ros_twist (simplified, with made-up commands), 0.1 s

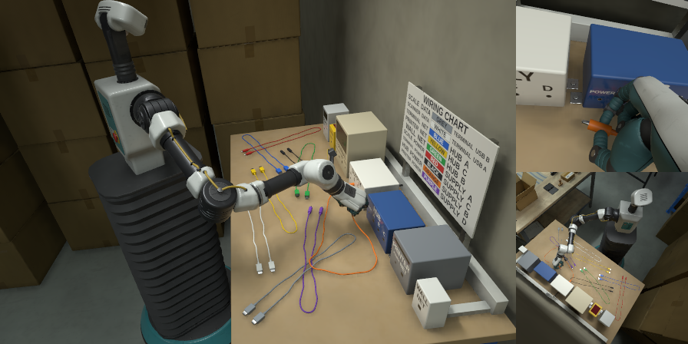R 457 -566 900, 23 27 -94, 61 -79 -8, 1, tips 17 35 106, 19 56 107, 6 45 62, -10 43 56, -22 42 51. Base. Camera -256 -1201 1658, 43 73 -53, 82 -56 -10

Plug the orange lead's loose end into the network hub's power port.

twist: {linear: {x: -0.031, y: 0.013, z: 0.015}, angular: {x: 0.07, y: 0.01, z: -0.94}}
gripper: {position: 0.000}
thumb: {thumb_x: 0.000, thumb_y: 0.000, thumb_z: 0.000}
index: {index_x: 0.000, index_y: 0.000, index_z: 0.000}
middle: {middle_x: 0.000, middle_y: 0.000, middle_z: 0.000}
ring: {ring_x: 0.000, ring_y: 0.000, ring_z: 0.000}
little: {little_x: 0.000, little_y: 0.000, little_z: 0.000}
cmd_vel: {linear: {x: 0.000, y: 0.000}, angular: {z: 0.00}}
